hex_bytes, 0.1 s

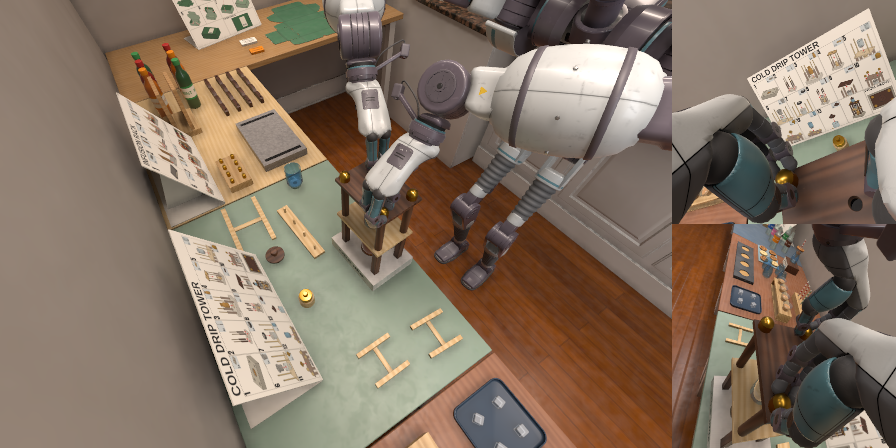R 69 532 572, 0 100 1, 10 1 -100, 14, tips 21 41 152, 34 76 154, 8 75 153. L 81 533 412, 1 100 -1, 70 0 71, 15, tips 21 -41 153, 34 -75 154, 9 -77 154. Base. Camera 861, -3 82 58, 100 4 0

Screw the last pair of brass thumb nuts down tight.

7FC7FD8017FE80198BFFF8008008007FA7F17FA8027F07FF8047F97FA7FA801983FFF7F98198077FE7E880E7FB7ED804800800800
